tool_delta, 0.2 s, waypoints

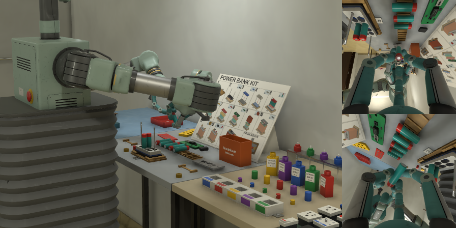R 13 452 2085, -37 71 60, -85 0 -52, 21, tips 0 -20 147, 14 9 146, -15 9 146. L -5 414 2128, 37 71 -60, 56 35 75, 26, tips 0 21 147, 18 -10 147, -18 -11 147. Base. Camera 577, 0 20 98, 100 1 0

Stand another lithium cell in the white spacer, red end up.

R500500500500500500485t500508497i499494499m501494499 L499500516t500500500i500500500m500500500 B500500500
